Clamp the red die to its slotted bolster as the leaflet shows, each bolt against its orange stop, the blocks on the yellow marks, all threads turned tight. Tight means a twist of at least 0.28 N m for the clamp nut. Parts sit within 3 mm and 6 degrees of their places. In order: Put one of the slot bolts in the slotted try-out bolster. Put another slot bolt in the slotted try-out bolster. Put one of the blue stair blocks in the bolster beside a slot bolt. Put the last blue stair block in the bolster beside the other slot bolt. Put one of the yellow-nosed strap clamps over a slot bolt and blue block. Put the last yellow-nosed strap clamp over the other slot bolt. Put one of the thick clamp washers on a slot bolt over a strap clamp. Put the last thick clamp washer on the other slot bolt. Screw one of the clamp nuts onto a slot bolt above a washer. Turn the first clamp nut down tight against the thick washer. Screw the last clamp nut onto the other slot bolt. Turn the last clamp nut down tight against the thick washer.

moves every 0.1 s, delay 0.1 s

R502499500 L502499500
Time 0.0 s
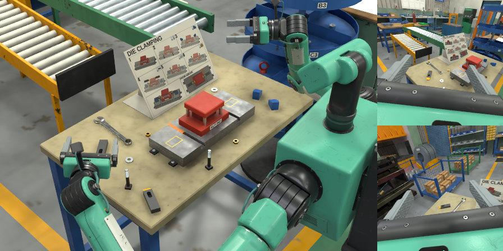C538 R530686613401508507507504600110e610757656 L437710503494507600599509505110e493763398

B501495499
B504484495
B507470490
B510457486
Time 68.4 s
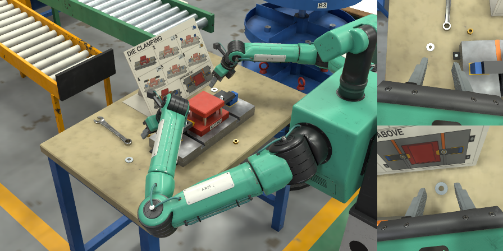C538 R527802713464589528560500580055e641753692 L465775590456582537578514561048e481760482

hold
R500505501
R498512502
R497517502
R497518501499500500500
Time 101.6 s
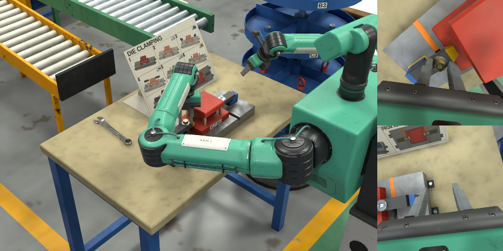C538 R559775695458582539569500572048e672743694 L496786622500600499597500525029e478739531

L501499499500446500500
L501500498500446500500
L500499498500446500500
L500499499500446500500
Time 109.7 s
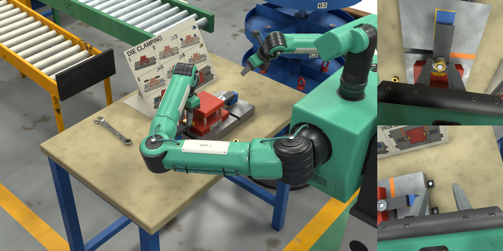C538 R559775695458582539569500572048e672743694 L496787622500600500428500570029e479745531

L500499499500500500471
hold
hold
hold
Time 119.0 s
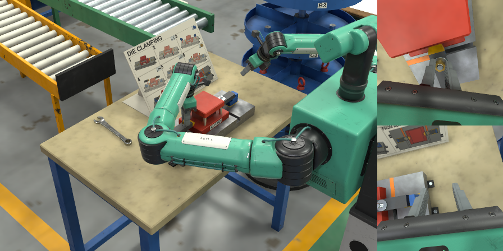C538 R559775695458582539569500572048e672744694 L496787622500600499532499405018e477736531

L500499499500510500500
L500499499500504500500
hold
hold
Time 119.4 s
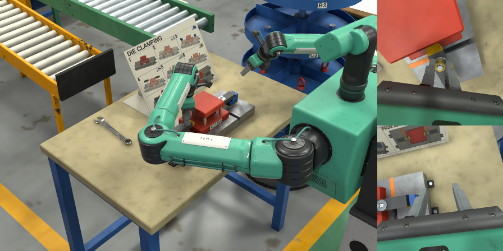C538 R559775695458582539569500572048e672744694 L496787622500600499523499403018e477736531

L500499499500508500500
L500499499500514500500
L500499499500511500500
hold
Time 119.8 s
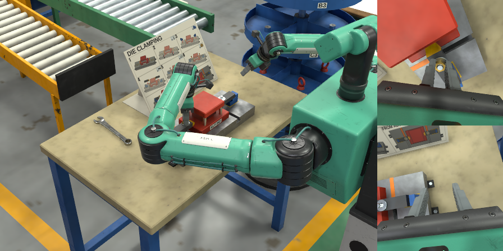C538 R559775695458582539569500572048e672744694 L496787622500600499510499401018e477736531

hold
L500499499500508500500
L500499499500515500500
L500499499500511500500
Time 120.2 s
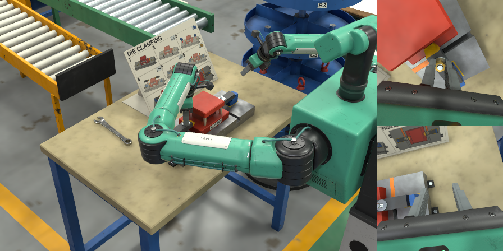C538 R559775695458582539569500572048e672744694 L496787622500600499497499400018e477736531

hold
hold
L500499499500509500500
L500499499500515500500
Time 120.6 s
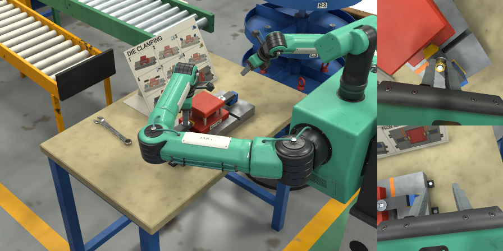C538 R559775695458582539569500572048e672744694 L496787622500600499488499401018e477736531

L500499499500511500500
hold
hold
L500499500500509500500
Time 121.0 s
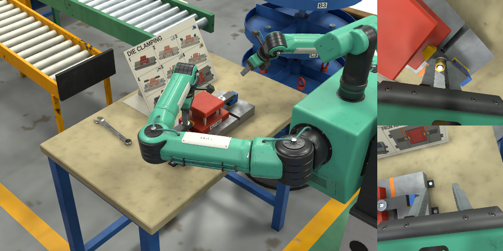C538 R559775695458582539569500572048e672744694 L496787622500600499482499402018e477735531

L500499500500515500500
L500499500500511500500
hold
hold
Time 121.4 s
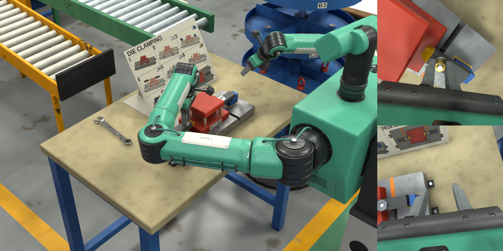C538 R559775695458582539569500572048e672744694 L496787622500600499469499405018e477735531

L500499500500509500500
L500499500500516500500
L500499500500512500500
hold
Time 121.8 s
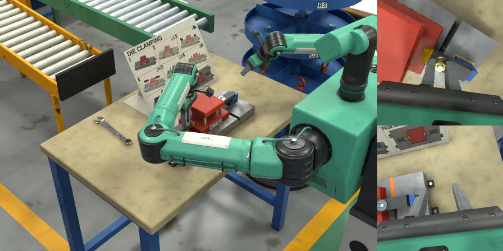C538 R559775695458582539569500572048e672744694 L496787622500600499457499410018e477735531

hold
L500499500501509500500
L500499500501515500500
L500499500500512500500
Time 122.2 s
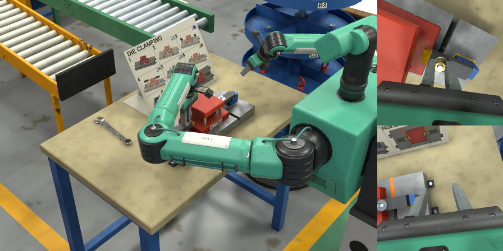C538 R559775695458582539569500572048e672744694 L496787622500600499447500415018e477735531

hold
hold
L500499500501509500500
L500499500501515500500
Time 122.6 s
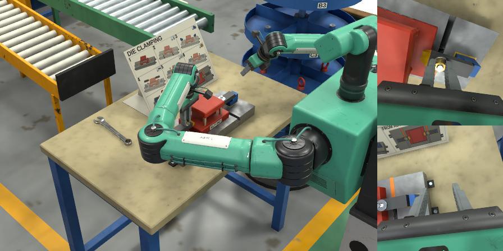C538 R559775695458582539569500572048e672744694 L496787622500600499440500420018e477735531

L500499500500512501500
hold
hold
L500499500501509500500
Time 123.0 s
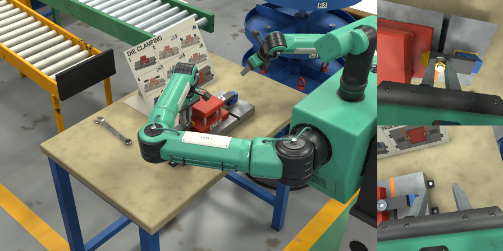C538 R559775695458582539569500572048e672744694 L496787622500600499432499427018e477735531

L500499500501516500500
L500499500500512500500
hold
hold
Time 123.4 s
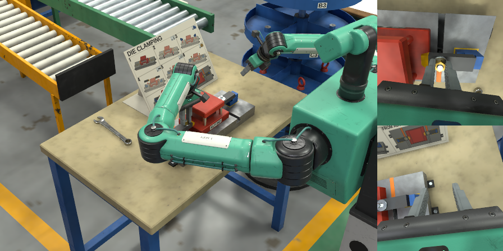C538 R559775695458582539569500572048e672744694 L496787622500600499424500435018e477735531

R499501493501498498500 L500499500501502500516
R497503485502494496496 L500498500
R494506475503489492500 L500495499
R494508468503484488500 L500491498
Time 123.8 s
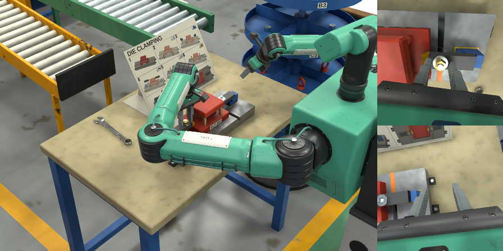C538 R557777689460584538562494578044e668744695 L496786622500600500423500436034e477734531

R493509465503479486500 L498483496501498501500
R493510464504476485500e472496502 L496477493502494502500
R493509464503476485500 L491476489504487504500
R493509464502476485500 L486480484506480505500
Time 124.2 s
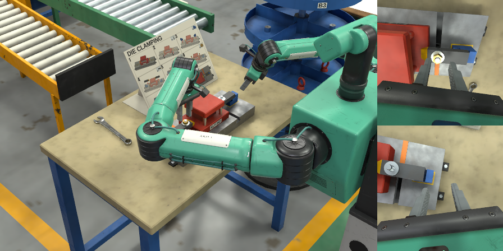C538 R554781674468590530529479593044e657743695 L494777620496600503430500429034e476730527

R493510465502475486500 L483485481508476506500
R493510465501474487500 L482489480509474506500
R494510465500474488500 L482493480510473505500
R494510465500474488500 L481494480512473505500
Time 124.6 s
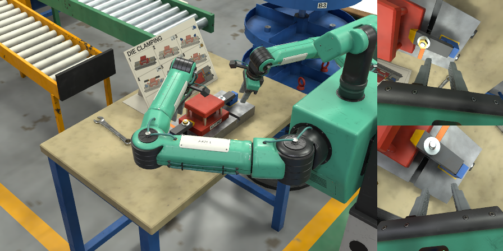C538 R552786659477595521487475596044e644743695 L486772611485598512462506408034e473728514

R494510465500474488500 L481496480513473504500
R494511465499474489500 L481496480513473503500
R494511466498474490500 L482497480514474502500
R494512466497473491500 L482498480515475502500
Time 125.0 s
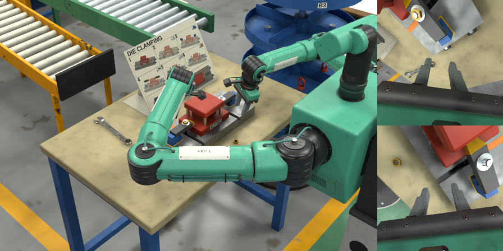C538 R549792642488599512442483580044e631744692 L476771602471592524506527404034e473731500

R494512466496473491500 L482499480516475501500
R494512467496474492500 L482500481516476501500
R495514468496475493500 L482504481516478500500e505508470
R495516470496478495500 L484506482515480499500e505506469
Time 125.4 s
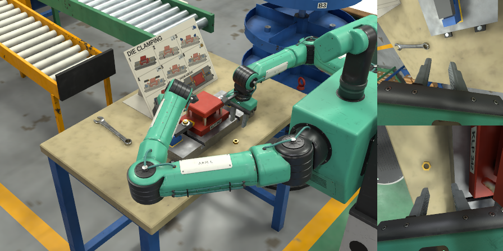C538 R546798627497600503414496551044e619747688 L468772593460585534537549421034e475734485

R496514478497485497500e484506492 L488507485511486500500
R498510486498491498500 L493506490506492500500
R500504494 L498503496503497500500
R502502498499499500500
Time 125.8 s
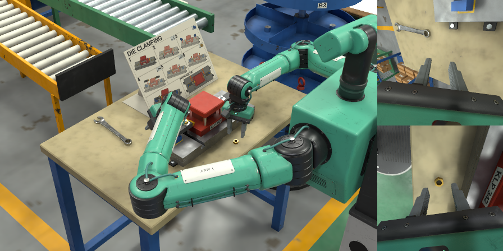C538 R545802622500600501409500541044e614749685 L465775589456582536545555430034e477735477

L501499500
hold
R501499500
L502499500
L502499501
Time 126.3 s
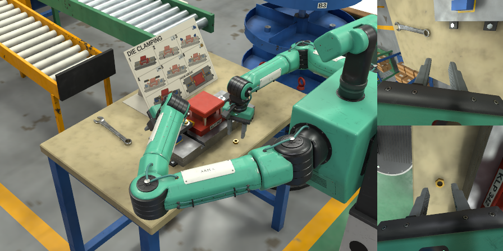C538 R545802622500600500409500541044e614749685 L465775589456582536545555430034e477735477

hold
L502499501
hold
hold
